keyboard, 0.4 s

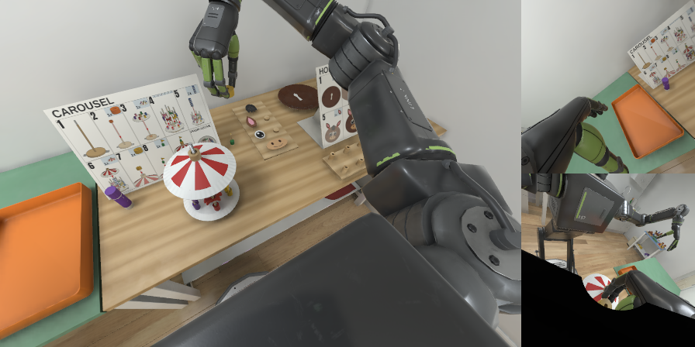R -74 231 399, 2 100 -2, -43 -1 -91, 23, tips 15 27 124, 23 64 125, 7 65 125, -10 42 56, -22 42 51. L -570 186 -32, 1 100 -1, 48 -1 -88, 96, tips 15 12 123, 21 -106 124, 4 -106 125, -13 -107 122, -28 -104 102. Base. Head -29 54. Camera 582, 0 81 58, 100 0 0

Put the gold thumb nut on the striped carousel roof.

R> a65 f27 s52 q10 x15
